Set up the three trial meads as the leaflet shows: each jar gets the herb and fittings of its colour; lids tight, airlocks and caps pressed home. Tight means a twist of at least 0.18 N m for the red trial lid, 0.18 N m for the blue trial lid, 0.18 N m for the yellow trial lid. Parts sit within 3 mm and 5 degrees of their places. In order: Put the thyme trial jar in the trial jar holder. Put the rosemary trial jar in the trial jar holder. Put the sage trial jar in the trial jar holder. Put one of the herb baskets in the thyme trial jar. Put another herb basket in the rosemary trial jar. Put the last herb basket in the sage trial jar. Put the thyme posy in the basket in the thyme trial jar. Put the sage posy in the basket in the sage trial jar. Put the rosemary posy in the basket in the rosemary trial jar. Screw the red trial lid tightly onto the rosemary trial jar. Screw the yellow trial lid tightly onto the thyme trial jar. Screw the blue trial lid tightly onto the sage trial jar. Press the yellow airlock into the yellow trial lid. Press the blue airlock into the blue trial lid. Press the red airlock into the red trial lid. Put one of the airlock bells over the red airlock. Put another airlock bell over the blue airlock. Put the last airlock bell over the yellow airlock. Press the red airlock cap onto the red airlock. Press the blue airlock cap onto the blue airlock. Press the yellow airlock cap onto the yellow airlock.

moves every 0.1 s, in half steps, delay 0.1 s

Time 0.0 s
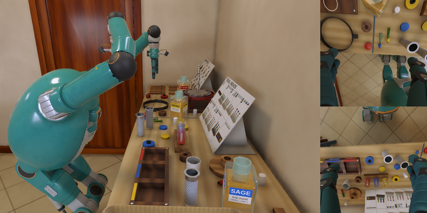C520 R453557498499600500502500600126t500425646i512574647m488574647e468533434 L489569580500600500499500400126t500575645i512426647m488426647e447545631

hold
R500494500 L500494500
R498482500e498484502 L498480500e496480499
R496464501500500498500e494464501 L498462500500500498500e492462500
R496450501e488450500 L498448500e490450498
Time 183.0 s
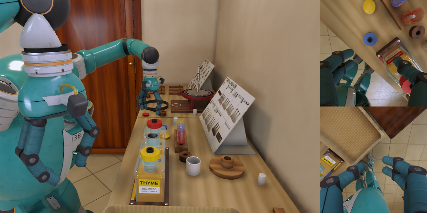C520 R463555326500600500434500424031t500475645i512524646m488524646e394512302 L488592487500600499574500433074t500546645i512455647m488455647e455527553

L498604498e518540493
L498598498
L500578500498500498500
L500552500
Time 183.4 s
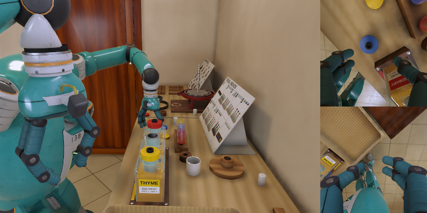C520 R463555326500600500434500424031t500475645i512524646m488524646e394512302 L488613487499600500580501440074t500546645i512455647m488455647e458536552

L500522500
hold
hold
L492522509
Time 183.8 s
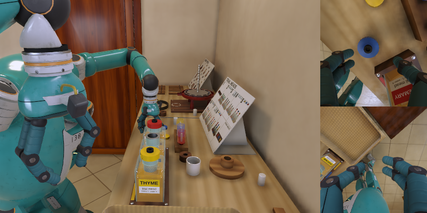C520 R463555326500600500434500424031t500475645i512524646m488524646e394512302 L488618487500600500580500440074t500546645i512455647m488455647e458540552

L485546515
L487554512
L495548503
L500538500
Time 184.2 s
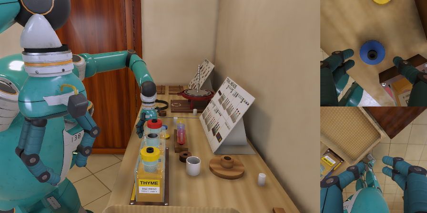C520 R463555326500600500434500424031t500475645i512524646m488524646e394512302 L485627489500600500580500440074t500546645i512455647m488455647e457543554

L500528500
L500518500
L500512500
hold
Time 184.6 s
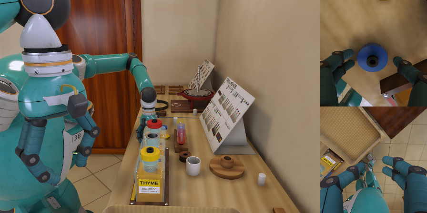C520 R463555326500600500434500424031t500475645i512524646m488524646e394512302 L485633489500600500580500440074t500546645i512455647m488455647e458548553

hold
L500500500
hold
Lt500495500i500504500m500504500
Lt500487500i500512500m500512500
Lm500512500
Lt500488500i500512500m500512500
